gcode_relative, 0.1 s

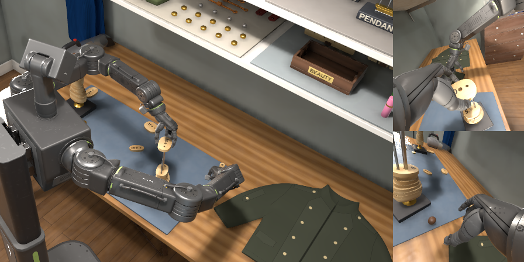R 540 -301 173, -19 15 -97, 62 78 0, 45, tips 13 0 105, 13 78 106, 6 36 62, -8 34 55, -18 33 50. L 430 -143 327, -32 -24 -92, -61 79 0, 30, tips 13 -10 105, 12 -67 105, 5 -38 53, -8 -36 47, -18 -35 43. Base. Camera -374 -1066 1596, 52 50 -70, 76 -64 11

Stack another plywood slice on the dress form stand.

T1 G91 G1 X0.0 Y0.0 Z0.0 A0.0 B0.0 C0.0 S44.1
T2 G91 G1 X0.2 Y-0.7 Z-0.5 A0.0 B0.0 C0.0 S14.7
